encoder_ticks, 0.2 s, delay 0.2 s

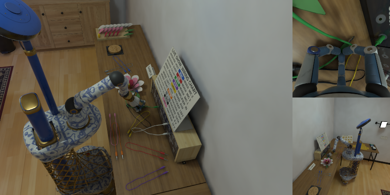R joints 20 52 29 120 51 -37 16, 574 -5 13, 54 -17 -83, 12 -95 28, 5, tips 0 -10 132, 11 7 130, -7 5 133. Torso joints 582. Base. Camera -64 -997 1430, 38 56 -74, 86 -52 5
2276,2639,2383,3411,2627,1625,2234,5,0,-10,132,11,7,130,-7,5,133,582,0,0,2048

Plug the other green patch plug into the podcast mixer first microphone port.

2280,2621,2406,3495,2592,1571,2300,0,0,-3,129,6,4,128,1,0,126,582,0,0,2048
